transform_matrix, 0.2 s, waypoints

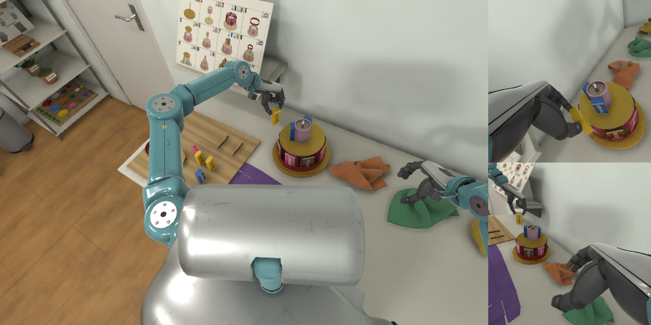R 481 -147 293, -14 40 -91, 94 33 0, 63, tips 15 8 124, 21 85 125, 4 86 125. L 615 331 239, -8 -16 -98, -90 44 1, 15, tips 15 -27 124, 15 -69 125, 6 -45 62. Base. Camera -7 -57 990, 41 39 -83, 55 -83 -12
right matrix: -0.299 0.944 -0.137 0.481 0.855 0.329 0.402 -0.147 0.424 0.004 -0.905 0.293; gripper: 0.063; thumb: 0.015 0.008 0.124; index: 0.021 0.085 0.125; middle: 0.004 0.086 0.125
left matrix: -0.427 -0.900 -0.084 0.615 -0.886 0.436 -0.160 0.331 0.181 0.006 -0.984 0.239; gripper: 0.015; thumb: 0.015 -0.027 0.124; index: 0.015 -0.069 0.125; middle: 0.006 -0.045 0.062
base: 0.000 0.000 0.000

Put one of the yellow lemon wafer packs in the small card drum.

right matrix: -0.299 0.944 -0.137 0.482 0.854 0.329 0.403 -0.147 0.426 0.004 -0.905 0.292; middle: 0.004 0.085 0.125
left matrix: -0.475 -0.876 -0.082 0.646 -0.863 0.482 -0.150 0.294 0.171 -0.001 -0.985 0.259; gripper: 0.000; thumb: 0.016 -0.038 0.122; index: 0.017 -0.058 0.122
